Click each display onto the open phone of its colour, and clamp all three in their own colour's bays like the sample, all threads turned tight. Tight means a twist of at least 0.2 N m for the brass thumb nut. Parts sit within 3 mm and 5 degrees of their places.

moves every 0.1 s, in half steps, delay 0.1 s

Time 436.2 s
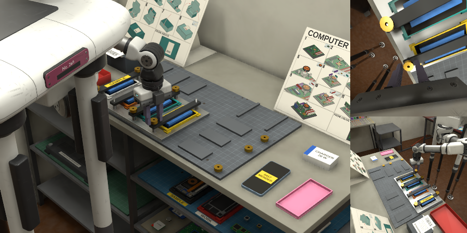C532 R473749642500600501579499562032e389665664

R500500500500468500500
hold
R500500500500500500481
hold
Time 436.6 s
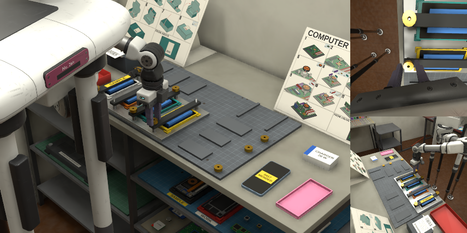C532 R473749642500600501554499584032e390664664

hold
hold
hold
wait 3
R500500500500548500500
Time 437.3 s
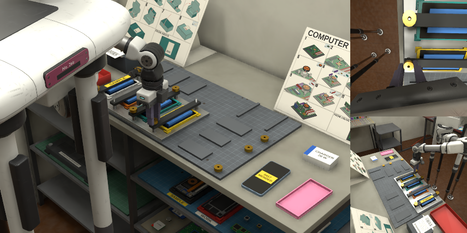C532 R473749641500600501554499584024e390664664

R500500500500594500500
R500500500500618500500
R500500500500620500500e495518503
R500500500500620500500
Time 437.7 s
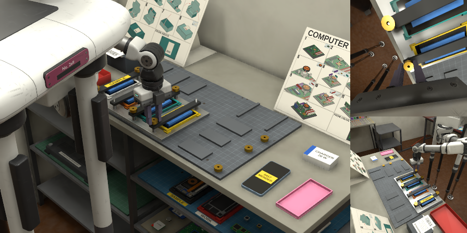C532 R473749641500600501588499547024e389665664

R500500500500620500500
R500500500500620500500
R500500500500620500500
R500500500500620500500
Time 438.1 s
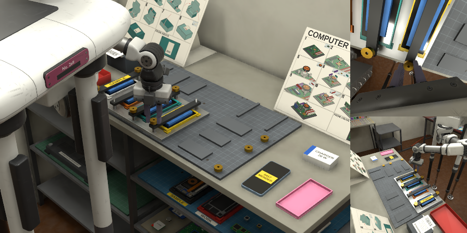C532 R473749641500600501594500466024e388668664

R500500500500622500500
R500500500500622500500
R500500500500620500500
R500500500500620500500
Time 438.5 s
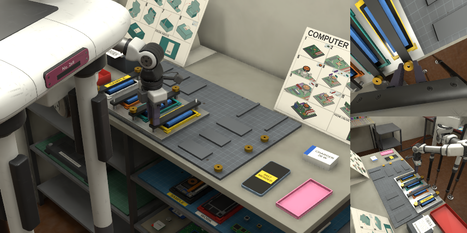C532 R473749641501600501537501407024e388669664

R500500500500620500500
R500500500500620500500e498512501
R500500500500620500500
R500500500500622500500
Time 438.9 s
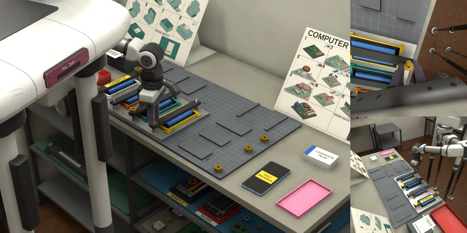C532 R473749641500600501457501410024e388671665

R500500500500622500500
R500500500500620500500
R500500500500620500500
R500500500500620500500
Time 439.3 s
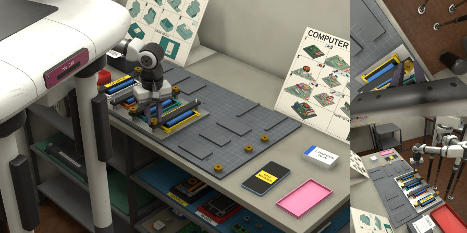C532 R473749642500600501404500472024e387672665

R500500500500620500500
R500500500500620500500
R500500500500622500500
R500500500500622500500
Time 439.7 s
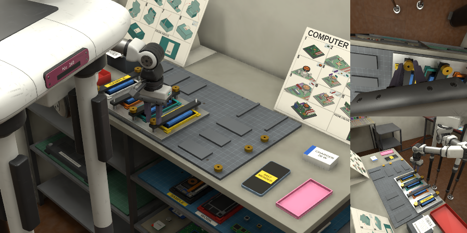C532 R473749642500600501415500552024e387673665

R500500500500620500500
R500500500500620500500
R500500500500612500510
R500500500500574500508
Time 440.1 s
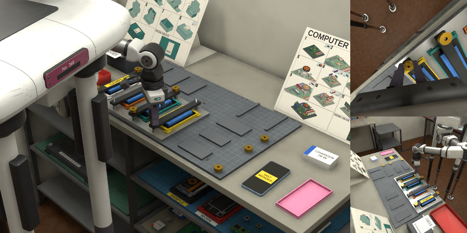C532 R473749641500600501492499600024e387674665

R500500500500532500500
hold
R500500500500492500500
R500500500500452500500e502506500
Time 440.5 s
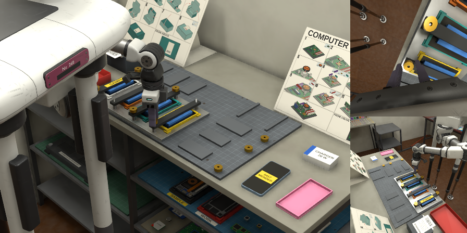C532 R473749641500600501516499599034e387674665

R500500500500410500500
R500500500500386500500
R500500500500380500500
R500500500500380500500
